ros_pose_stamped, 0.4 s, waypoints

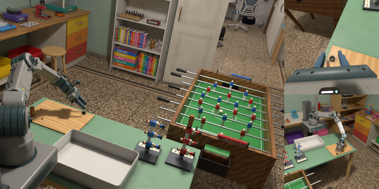R 735 -2 74, 22 -67 -71, -95 -30 -1, 42. Base. Camera -711 -593 1011, 87 14 -46, 24 -96 15
pose: {position: {x: 0.7351, y: -0.0024, z: 0.0739}, orientation: {x: 0.746, y: -0.548, z: 0.308, w: 0.221}}
gripper: {position: 0.0425}
base: {forward: 0.0000, left: 0.0000, turn_left: 0.000}

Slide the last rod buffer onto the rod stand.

pose: {position: {x: 0.7354, y: -0.0017, z: 0.0266}, orientation: {x: 0.748, y: -0.545, z: 0.309, w: 0.219}}
